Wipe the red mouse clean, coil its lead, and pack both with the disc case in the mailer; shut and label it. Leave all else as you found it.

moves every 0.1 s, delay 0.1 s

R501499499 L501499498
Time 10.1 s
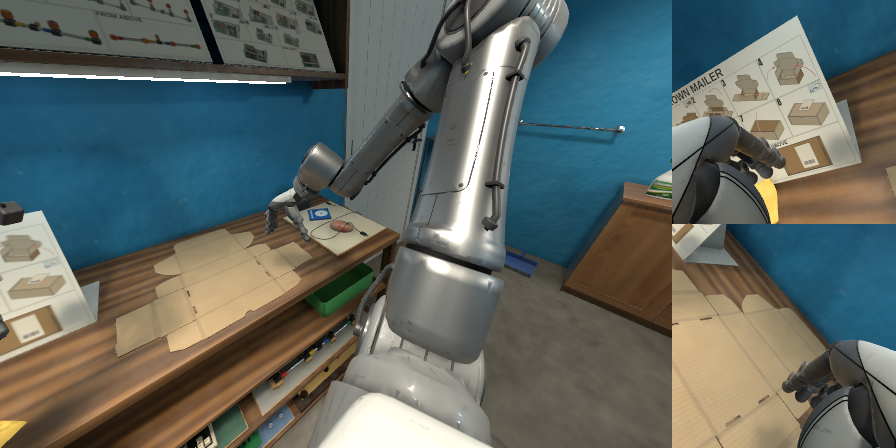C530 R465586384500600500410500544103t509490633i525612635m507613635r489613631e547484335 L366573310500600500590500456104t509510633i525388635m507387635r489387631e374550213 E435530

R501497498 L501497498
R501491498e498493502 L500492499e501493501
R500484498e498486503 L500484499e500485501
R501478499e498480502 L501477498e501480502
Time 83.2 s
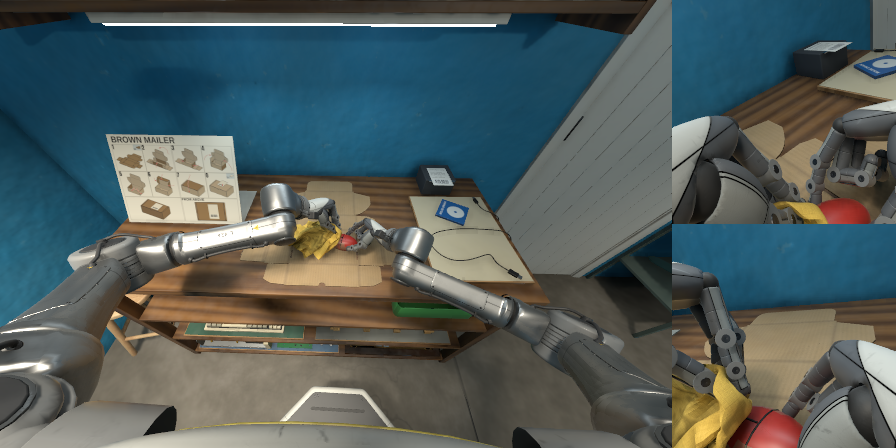C548 R510646364429570503503499600025t514524633i515585636m507548568r489547560e611618278 L499636368535593493455510411000t518454634i527445636m507448636r489453629e390599309 E503547

Rt509523494 L503511476525487505500t505461478e517550463
Rt509524494 L500513475519490505500t505461478
Rt509524494 L497515475512494503500t505462478
Rt510523494 L496515479506497501500t505462478
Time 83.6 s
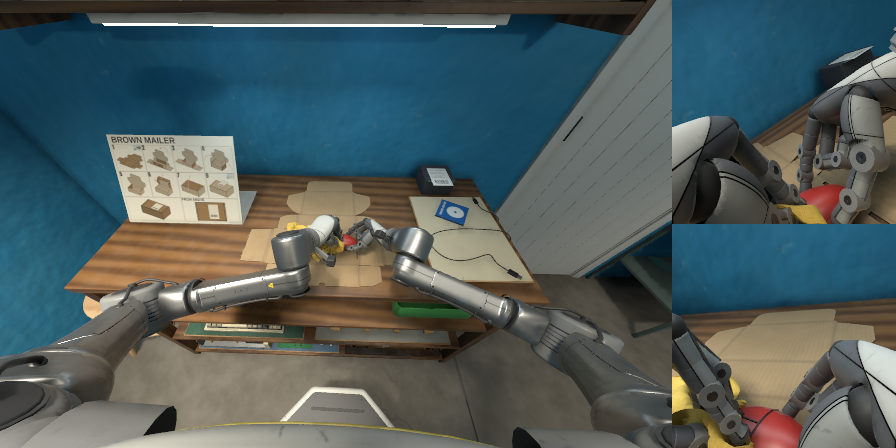C548 R510646364429570503503499600025t514525633i515585636m507548568r489547560e611619278 L500641359527592529469537412000t518455634i527445636m506448636r489454629e396619295 E503547

Rt510522495 L497514486t505461478
Rt510523494 L500511498t505461478
Rt510523494 L501506509t504466483i492523489m499512494
Rt510523494 L494502512t503474488i493519492m499509495r500499500
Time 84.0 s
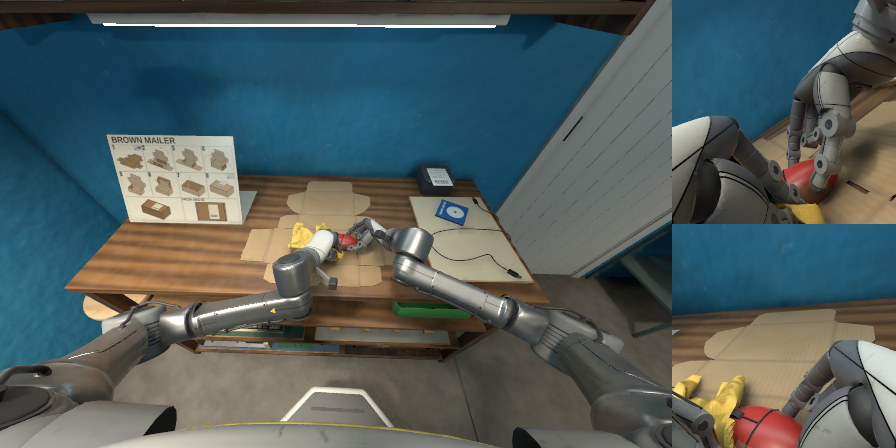C548 R510646364429570503503499600025t514525633i515585636m507548568r489547560e612619279 L499646354525590535471541414000t518455634i527445636m506448636r489454629e396625287 E503547

Rt510522495 L486501509t502482493i495514494m500507497r500497501
Rt510522495 L493501502t502480492i494515494
Rt510523494 L508501497t502479491m500507496r500499501e507501504
Rt510522495 L509499497t502481492i495515494r500499500
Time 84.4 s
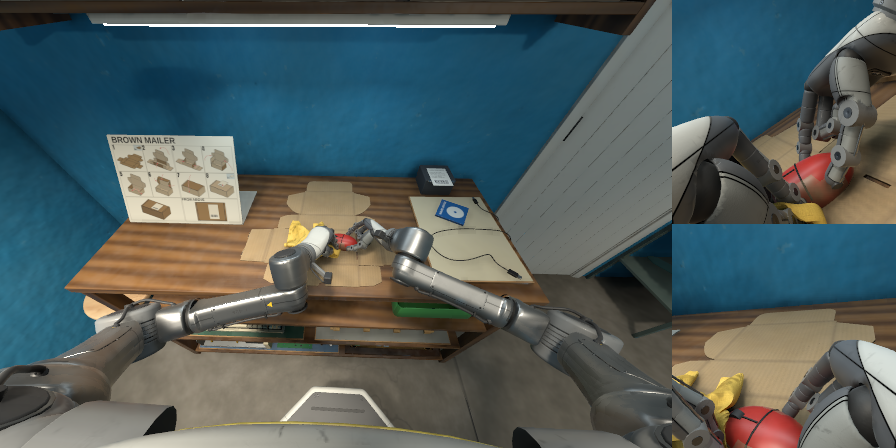C548 R510646364429570503503499600025t514524633i515585636m507548568r489547560e612619279 L496647358525590534471541414000t518455634i527445636m506448636r489452630e394624287 E503547

Rt511523494 L499498501t502477490i496517493m500508496
Rt511523494 L495498503t503473487i495519491m500509495r500501500
Rt511523494 L497498502t504469485i495521490m499510494r500501500
Rt511522495 L505497500t504465483i494524489m499511494
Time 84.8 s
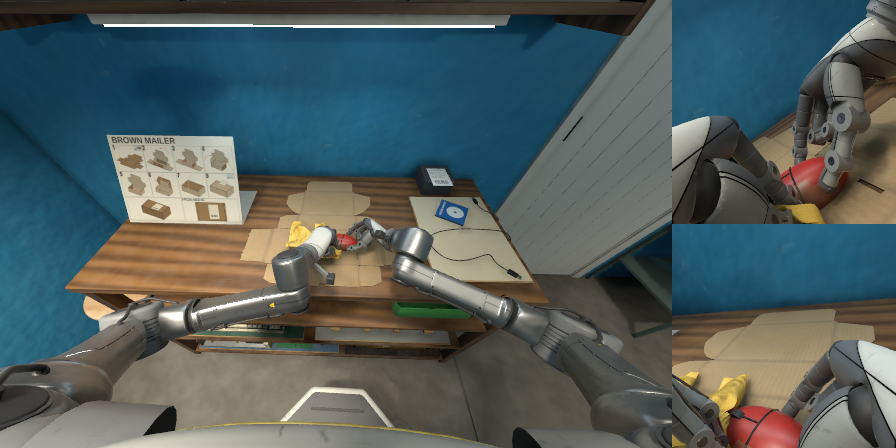C548 R510646364429570503504499600025t514525633i514585636m507548568r489547560e611619279 L497647357525591534471541414000t518456634i524444636m507448636r489451630e395624288 E503547

Rt511522495 L512496499t504466482r500501499
Rt511522495 L511492504498501500500t504466483m503509495
Rt511524494 L505490512495503499500t505462479i492523488m502509494r500499500
Rt511524494 L499488518489507497500t505461478i491524488m502510494
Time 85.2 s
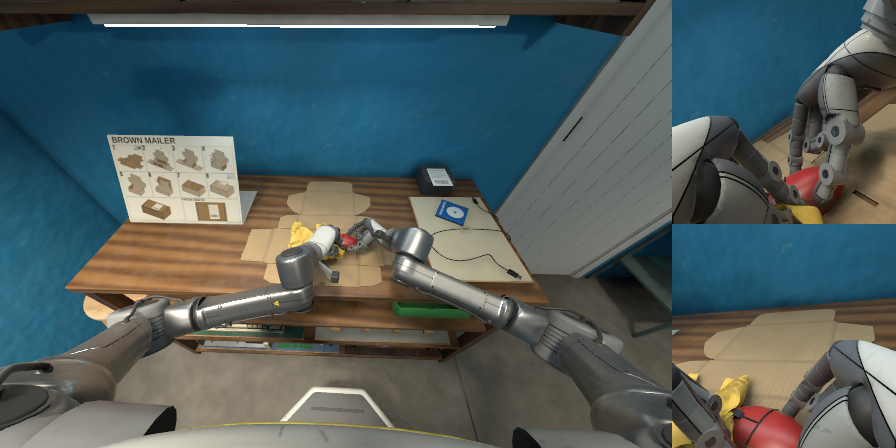C548 R510646364429570503504499600025t514525633i514585636m507548568r489547560e611619279 L501645358525591533470540413000t518455634i527446636m503451635r489455628e398623291 E503547

Rt511523494 L495489519481511495500t505461478
Rt511523494 L494489520477513493500t505461478i491525487e478448537
Rt511522495 L494488519477513493500t505461478e481443536
Rt512522495 L496490513484508495500t505461478e489459524
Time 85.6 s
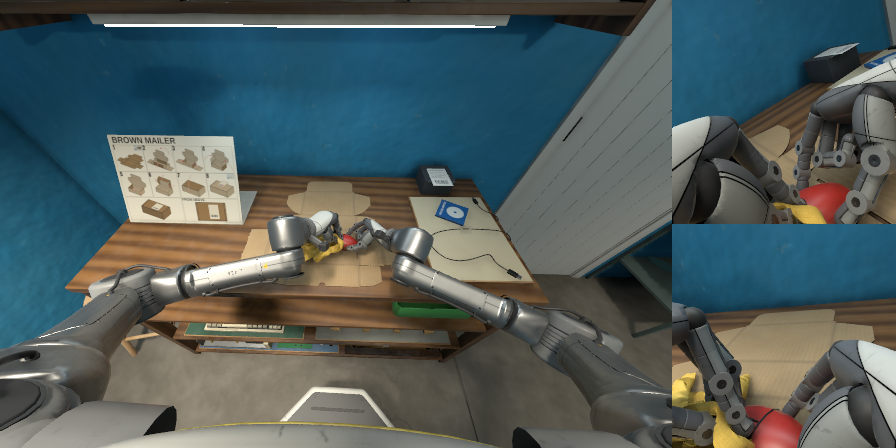C548 R510646364429570503504499600025t514525633i514585636m507548568r489547560e611619278 L500640364534594507460521411000t518455634i527445636m507449635r489454628e391608303 E503547

Rt512522494 L497494506493503497500t505461478
Rt512522494 Lt505463480i491524488
Rt512522494 Lt504470486i493520491m498509495r500498501
Rt512523494 Lt502478490i494516493m498507496
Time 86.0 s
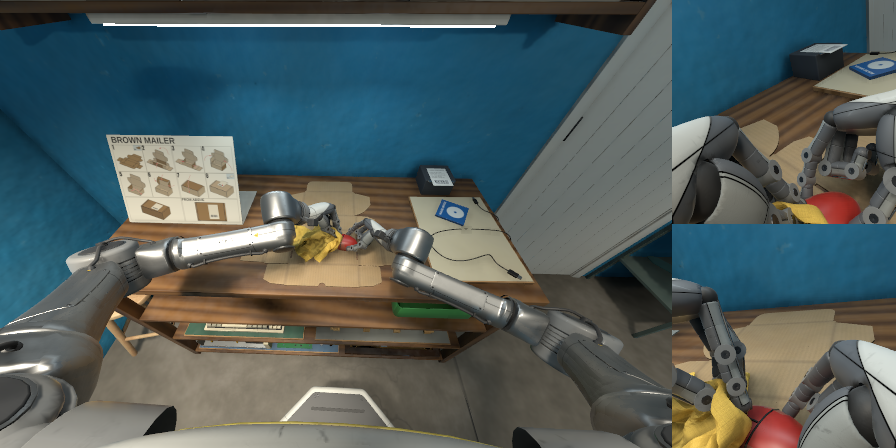C548 R510646364429570503504499600025t514525633i514585636m507548568r489547560e611619278 L499638367538592491454510412000t518455634i527445636m507449635r489454628e388598309 E503547

Rt512522494 Lt502481493i495514494m499506497r500497502
Rt512522495 Lt502481493
Rt512522495 L502500504495500505500t502481493
Rt512522495 L505500510489499512500t502481493
